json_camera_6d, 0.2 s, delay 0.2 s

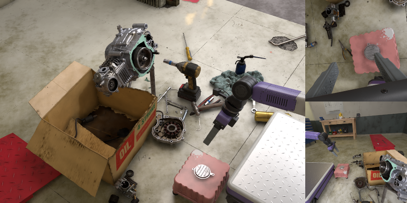R 231 137 1381, -35 71 61, 49 -42 76, 75. Camera 1481, -3 -69 -72
{"arm": {"position": [0.231, 0.137, 1.381], "rotation": [-0.798, -0.570, 0.196, 0.489, -0.420, 0.764], "gripper": 0.075}}

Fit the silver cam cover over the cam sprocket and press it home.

{"arm": {"position": [0.233, 0.164, 1.409], "rotation": [-0.798, -0.570, 0.196, 0.489, -0.421, 0.764], "gripper": 0.075}}
